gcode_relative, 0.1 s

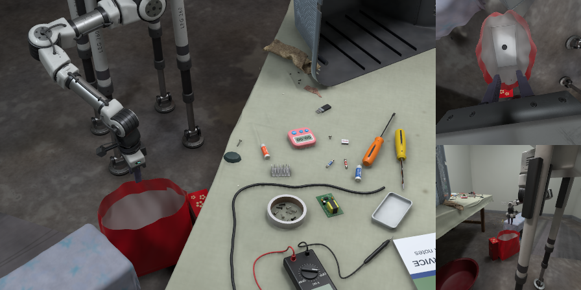R 605 -231 420, -5 3 -100, -100 -4 5, 34. Camera 1914 -557 1736, -67 31 -67, 46 89 -4

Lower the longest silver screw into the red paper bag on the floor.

G91 G1 X1.2 Y0.7 Z24.4 A0.1 B0.2 C1.6 S33.6
